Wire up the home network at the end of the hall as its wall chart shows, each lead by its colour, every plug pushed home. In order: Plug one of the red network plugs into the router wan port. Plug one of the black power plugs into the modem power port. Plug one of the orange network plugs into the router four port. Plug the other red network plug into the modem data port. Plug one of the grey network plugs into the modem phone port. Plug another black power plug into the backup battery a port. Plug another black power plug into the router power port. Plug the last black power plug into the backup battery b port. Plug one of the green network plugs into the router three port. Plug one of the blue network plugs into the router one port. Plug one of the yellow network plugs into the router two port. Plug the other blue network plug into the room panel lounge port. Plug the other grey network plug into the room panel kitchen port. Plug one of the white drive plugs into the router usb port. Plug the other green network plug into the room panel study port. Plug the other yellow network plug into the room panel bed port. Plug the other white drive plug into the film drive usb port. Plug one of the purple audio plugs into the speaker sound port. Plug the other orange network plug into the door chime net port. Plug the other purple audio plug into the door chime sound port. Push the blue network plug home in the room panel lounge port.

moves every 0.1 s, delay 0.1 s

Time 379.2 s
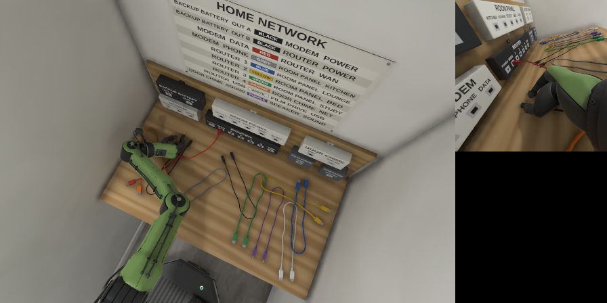C572 R445806367534565568589500455008t515530624i515562625m506544575r490540566e451772289

hold
hold
R502506504495502502500
R504512508490503503500
R502513507491502503500
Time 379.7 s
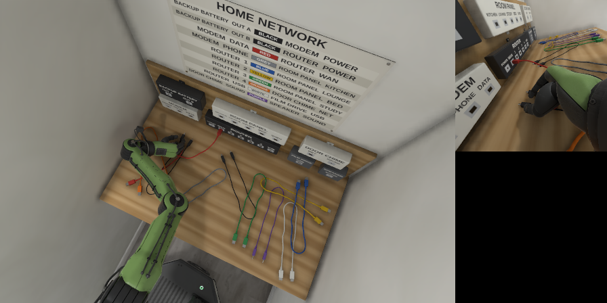C572 R446807368534569564588500453008t515530624i515562625m506544575r490540566e450772290

R501510504496500502500
R501506502
R501504502
hold
R500502500499500500500t499500501
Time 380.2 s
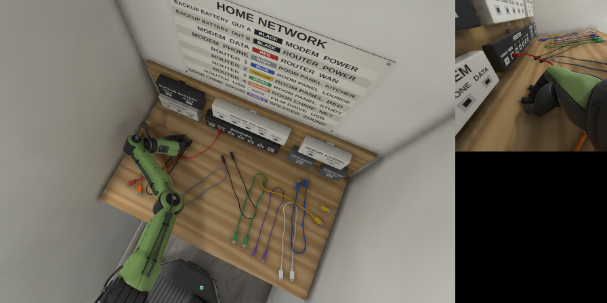C572 R447811369533573560588499453008t516530624i515562625m506544575r490540566e445772291

Rt499503501i500496500
Rt499504500i500495500
R500502500500500500500t499505500i501495500
Rt499506500i501494500
R501502500t498503500i500499500
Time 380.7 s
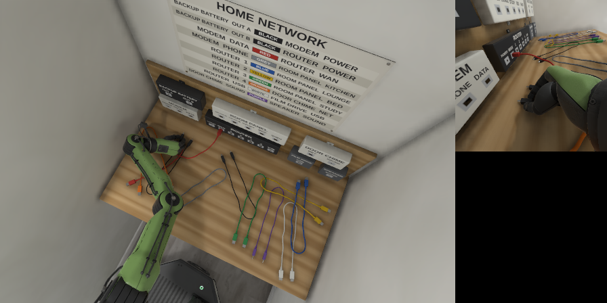C572 R446811369532574559588499453002t517533625i516558626m506544575r490540566e445772291

Rt500511496i502489496m500500498r500500499
Rt501521491i504479490m500500497r500500497
Rt502532486i506469485m500500497
Rm500500497r500500497
Rm500500497r500500497
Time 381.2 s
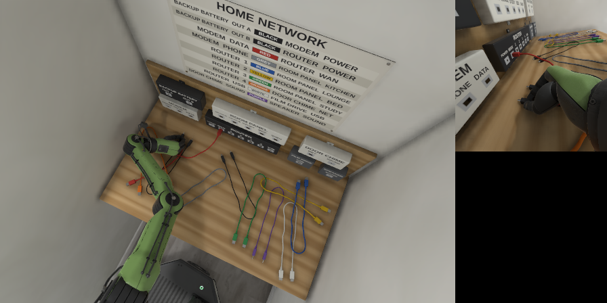C572 R446811369532574559588499453000t517535625i516555625m506544571r490540563e445772291

Rm500500497
Rm500500497r500500497
hold
R501500500m500500497r500501497
R501494499501500499500
R500485498503500498500m500500497
R499478495508496495500t501524491i504477490m500500497r500501499
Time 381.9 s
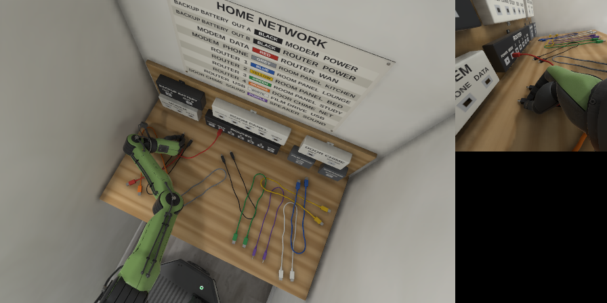C572 R447810369533573560588499453000t517535625i516556626m506544566r490541557e446771291

R496475492512492493500t500515495i503485494r500501499
R484474490513485494500t500516494i503483493m500501498r500501499
R471472489511479497500t501519493i503480491r500501499
R458472489509479502500t502523492i503477490
R452473491507483507500t503526490i505475489
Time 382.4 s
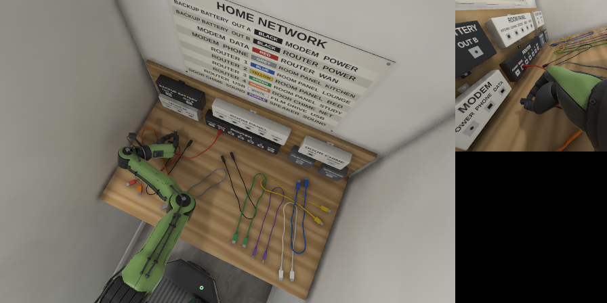C572 R440797366524558578596499472001t516535625i516556626m507545562r490542556e458768289

R455475493505487509500t503529488i506473487
R463479495504490509500t503531486i506470484
R478488497503494506500
Rt502523491i504477489r500501500
R499499500t501515495i502485494
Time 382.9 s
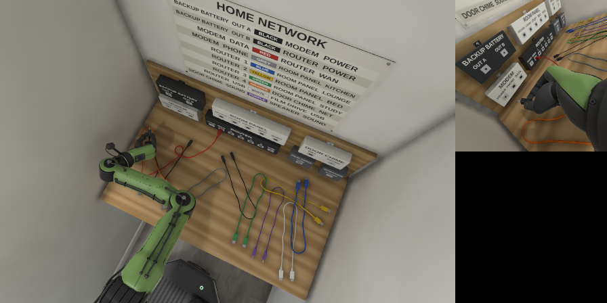C572 R418785363498551586599513495000t516535625i516556626m507545562r490543556e457767290

Ri502485494
hold
B502500495
B508500480
B516499461
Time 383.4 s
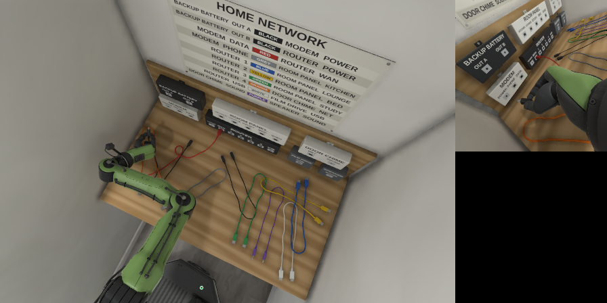C572 R420785363498551586599513494001t516535625i516556626m507545562r490544556e458767290

R500501501 B523499445
R501501501 B525499439
B524499440
R501500499500500500500 B521499448
B515499464
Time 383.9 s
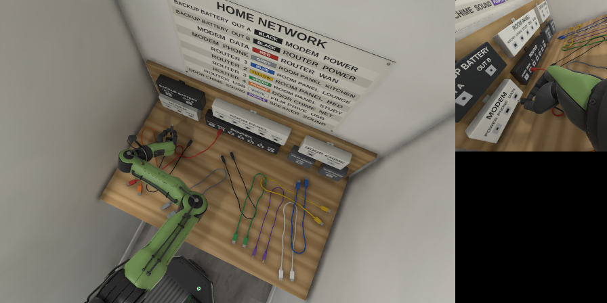C572 R447785367516551585596513475001t516535625i516556626m507545562r490544556e471767287

R499500499 B507500484
R498499499
Rt502515495
hold
hold
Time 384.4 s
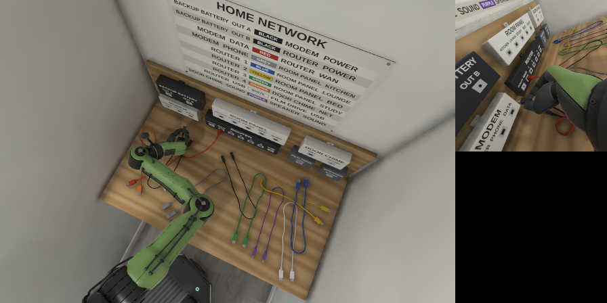C572 R453785367519551584595513470001t516535625i516556626m507545562r490544556e473767287

hold
hold
hold
R491499504501501505500
R480499508502502511500
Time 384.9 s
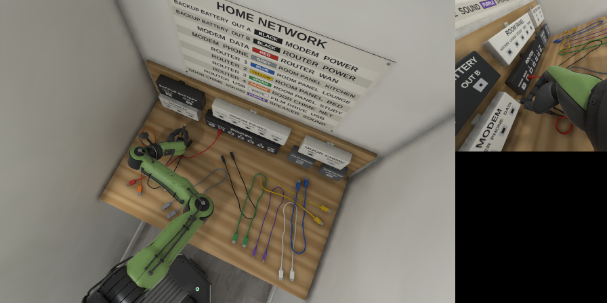C572 R453785367519551584595514470001t517535625i516556626m507545562r490544556e471768287

R470502513501504517500
R464506518498506520500t502517494i502483493
R459512523494504520500t502520493i503480492
R459518526491501518500t503523491i504478490
R467520527492499514500t503526490i505475489
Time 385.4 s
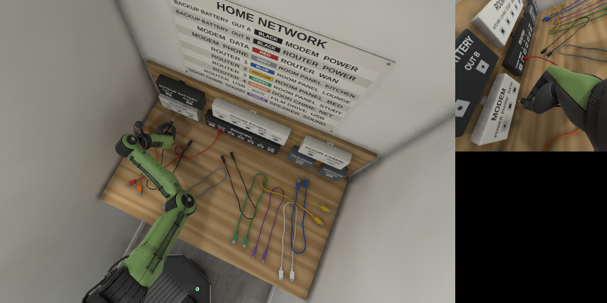C572 R435789376507559580583541462001t517535625i517556626m507545562r490544556e447775294

R478519527494498510500t503528488i504472486
R493514523t504531486i505470484
R504509520500499503500
R508506515
R507504511t503530486
